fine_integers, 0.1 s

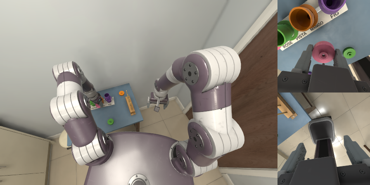R 341 -79 290, 0 0 -100, 0 -100 0, 94. L 400 371 127, 0 -1 -100, -36 -93 1, 52. Base. Camera 14 8 918, 56 5 -83, 9 -100 0
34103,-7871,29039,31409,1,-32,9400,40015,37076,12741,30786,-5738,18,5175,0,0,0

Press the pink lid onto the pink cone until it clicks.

34097,-7881,29046,31413,1,-18,9400,40883,42153,14316,30833,-5737,-26,3957,10,-4,-1
